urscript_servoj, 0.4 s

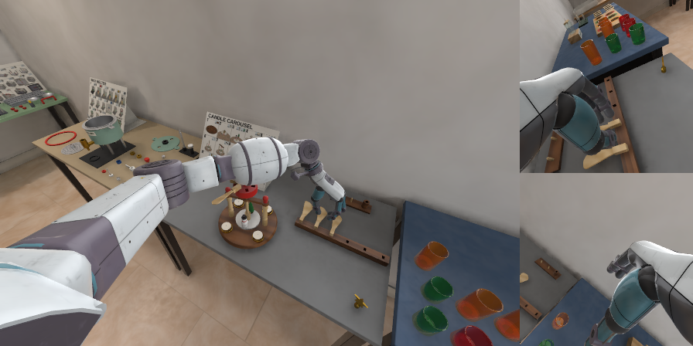R joints 1 114 15 120 91 -56 42, 560 -410 1332, 0 0 -100, 100 0 0, 119, tips 21 -14 152, 30 130 154, 6 130 155. L joints 67 25 -74 79 97 -65 -51, 647 -52 917, -12 -2 -99, 9 100 -3, 22, tips 21 -37 153, 34 -79 154, 9 -80 154. Torso joints 568. Base. Head 18 42. Camera 107 26 1555, 71 23 -67, 31 -95 0
servoj([0.0145, 1.9824, 0.2618, 2.0962, 1.5829, -0.9702, 0.7279]) # right
rq_move(0) # right
set_thumb([0.021, -0.014, 0.152]) # right
set_index([0.030, 0.130, 0.154]) # right
set_middle([0.006, 0.130, 0.155]) # right
servoj([1.1735, 0.4385, -1.2872, 1.3715, 1.6964, -1.1431, -0.8903]) # left
rq_move(207) # left
set_thumb([0.021, -0.037, 0.153]) # left
set_index([0.034, -0.079, 0.154]) # left
set_middle([0.009, -0.080, 0.154]) # left
set_torso([0.568])
set_base([0.000, 0.000, 0.0000])
set_head([0.3147, 0.7327])

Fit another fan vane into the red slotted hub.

servoj([0.0165, 1.9818, 0.2622, 2.0985, 1.5831, -0.9703, 0.7301]) # right
set_thumb([0.021, -0.013, 0.152]) # right
servoj([1.1630, 0.3078, -1.3271, 1.2163, 1.7093, -1.1544, -1.0281]) # left
set_thumb([0.022, -0.037, 0.153]) # left
set_base([0.000, 0.000, -0.0001])
